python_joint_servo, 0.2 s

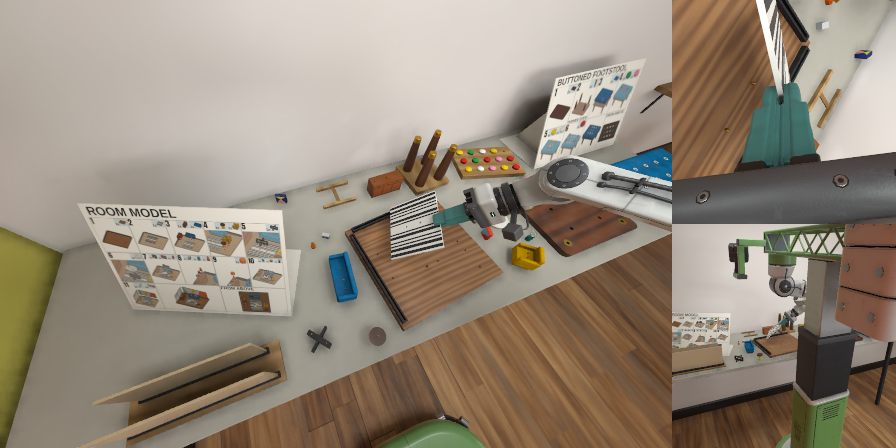R joints 96 79 -110 115 113 -46 29, 714 -173 170, 33 66 -68, 31 61 73, 3. Torso joints 493. Base. Head -20 57. Camera 507 171 640, 51 -18 -84, -34 -94 0
arm.servo_j([1.680, 1.383, -1.927, 2.014, 1.968, -0.796, 0.498])
arm.gripper.move(0.003)
torso.move(0.493)
base.move(0.000, 0.000, 0.000)
head.move(-0.350, 1.002)

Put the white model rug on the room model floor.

arm.servo_j([1.716, 1.286, -1.854, 1.844, 2.127, -1.051, 0.185])
arm.gripper.move(0.000)
